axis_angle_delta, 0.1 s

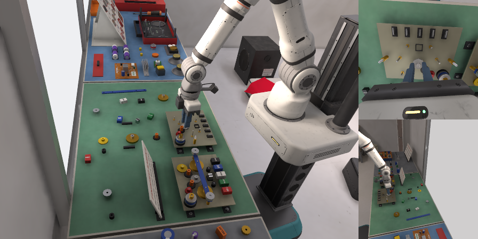R 457 -66 53, -1 0 -100, 5 100 0, 19. Base. Camera 852 659 730, -35 -69 -63, -92 37 10

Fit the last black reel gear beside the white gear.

position: 0.6 0.0 1.8; rotation: 0.00 0.04 -1.00 0.5; gripper: 2.5
base: 0.0 0.0 0.0
